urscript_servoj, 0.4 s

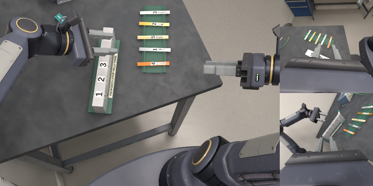R joints 55 -12 -7 128 50 92 90, 277 -271 207, 54 78 -30, 45 -57 -69, 22. L joints -23 32 -5 94 45 54 73, 455 -80 167, -5 -80 -60, -99 13 -9, 34. Torso joints 453. Camera 73 -10 844, 31 -12 -94, -40 -92 -1
servoj([0.9612, -0.2161, -0.1193, 2.2273, 0.8703, 1.5997, 1.5749]) # right
rq_move(204) # right
servoj([-0.4098, 0.5582, -0.0863, 1.6427, 0.7782, 0.9468, 1.2716]) # left
rq_move(175) # left
set_torso([0.453])

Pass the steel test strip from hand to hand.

servoj([0.9533, -0.0465, -0.1077, 2.2918, 0.8647, 1.5810, 1.6665]) # right
servoj([-0.4597, 0.7881, -0.0777, 1.3658, 0.6852, 1.0944, 1.3345]) # left
